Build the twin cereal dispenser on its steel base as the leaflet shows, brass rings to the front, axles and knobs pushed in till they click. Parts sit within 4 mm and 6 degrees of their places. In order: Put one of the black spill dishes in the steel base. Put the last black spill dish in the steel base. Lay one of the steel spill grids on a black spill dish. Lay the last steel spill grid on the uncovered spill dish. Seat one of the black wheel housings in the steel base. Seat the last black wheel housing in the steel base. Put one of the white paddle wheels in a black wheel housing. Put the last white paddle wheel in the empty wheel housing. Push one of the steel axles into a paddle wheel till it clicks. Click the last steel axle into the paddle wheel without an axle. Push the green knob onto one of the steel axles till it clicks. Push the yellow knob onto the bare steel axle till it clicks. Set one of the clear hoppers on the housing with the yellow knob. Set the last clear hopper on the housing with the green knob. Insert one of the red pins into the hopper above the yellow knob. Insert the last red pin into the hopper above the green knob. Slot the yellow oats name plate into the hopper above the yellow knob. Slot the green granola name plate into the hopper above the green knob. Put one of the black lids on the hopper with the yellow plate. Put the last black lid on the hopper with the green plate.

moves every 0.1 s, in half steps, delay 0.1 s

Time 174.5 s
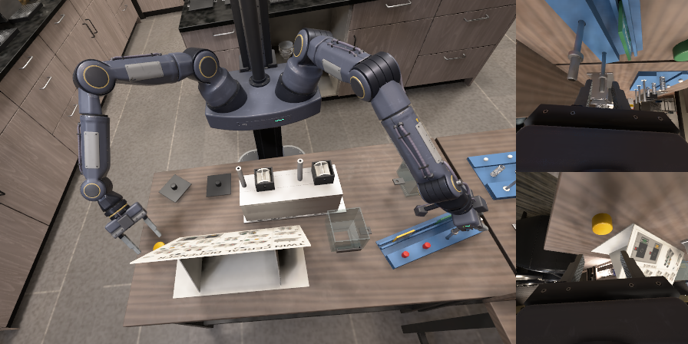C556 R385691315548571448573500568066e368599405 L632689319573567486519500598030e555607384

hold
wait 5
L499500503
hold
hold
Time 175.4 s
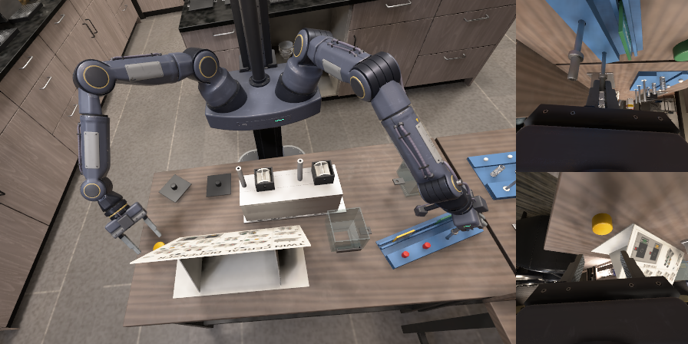C556 R385691315548571448573500568066e368599405 L632689319573567486518500598009e555607384

L499484503
L497466504
L497454504
L496456506496500502500
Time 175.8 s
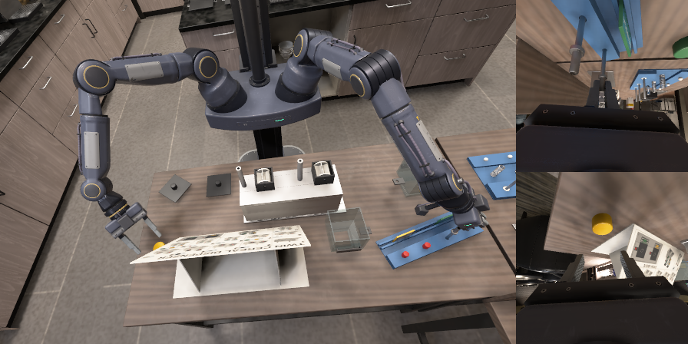C556 R385691315548571448573500568066e368599404 L631686319573567486519500598009e554605384

L487458515489496510500
L476458528478490520500
L460462545466482535500
L445466556456476546500
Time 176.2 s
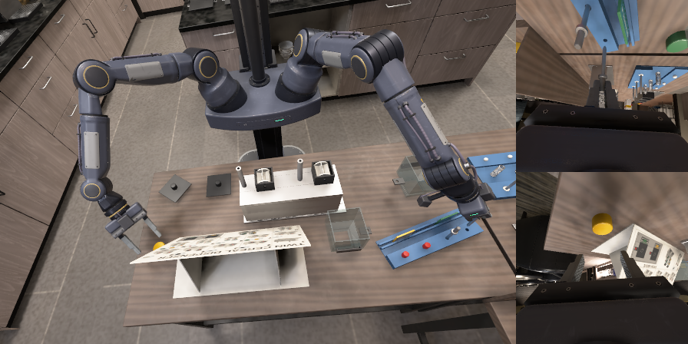C556 R385691315548571448573500568066e368599405 L629678322568571483515509598009e554594389

L438470564453472554500
L434474566454470556500
L433478569458468559500
L432482569461468562500
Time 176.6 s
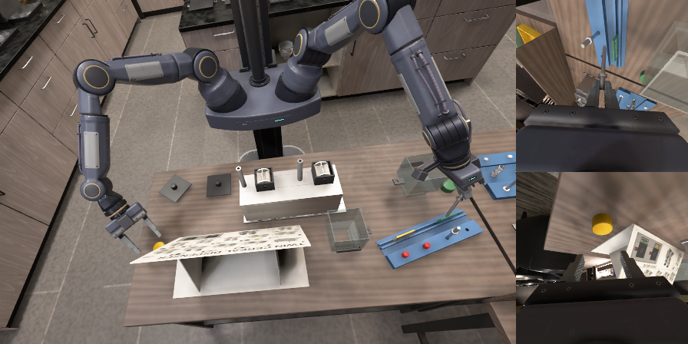C556 R385691315549571448573499568066e368599404 L616671334545583468488541590009e559573406

L431484572465468564500
L428484576467468565500
L425486579472470565500
L424490577476470565500e546488607
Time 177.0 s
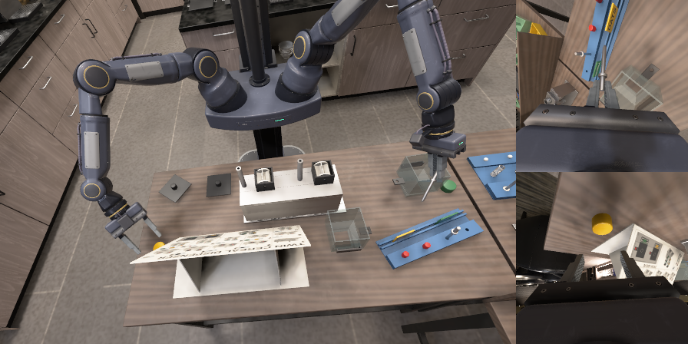C556 R386691315549571448573499568066e368599404 L602668349516587453448548571009e571563429

L423492578480470568500e532494591
L424494573484474566500e522498576
L424496571485474570500e518502564
L422496568487472573500e518506554
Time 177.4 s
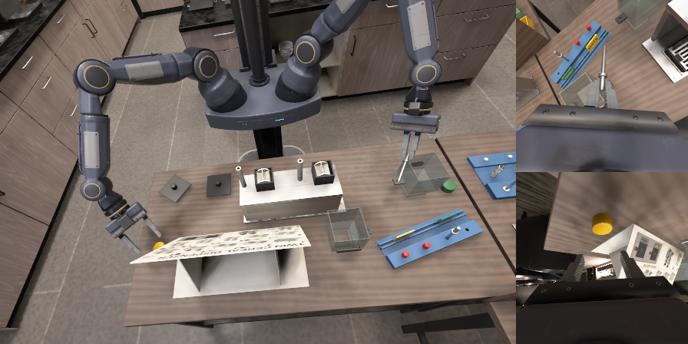C556 R385691315549571448573499568066e368599404 L584667366485579440415521549009e578561452

L421496561490474574500
L422498559492476575500
L418500556497478580500
L417502550501480580500
